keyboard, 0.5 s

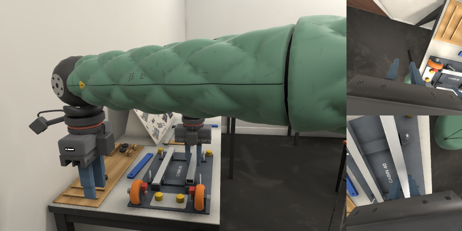R 54 367 696, 0 100 0, 98 0 -18, 21. L -164 266 413, 0 100 0, 19 0 98, 29. Base. Camera 1218, -1 29 96, 100 3 0

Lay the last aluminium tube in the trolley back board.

R> f4 w2 k3 e1 x21
